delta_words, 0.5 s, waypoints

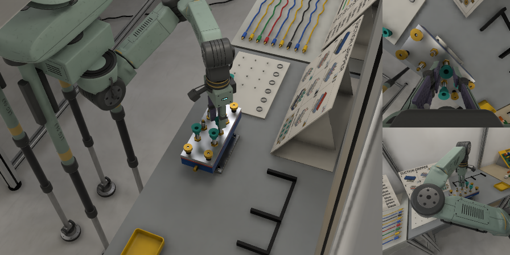R 4 1032 927, 0 100 0, 35 0 -94, 27. Base. Camera 2029, -6 75 66, 100 8 0

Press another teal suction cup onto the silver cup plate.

R down 11 tipaway 0 close 8 B500500500
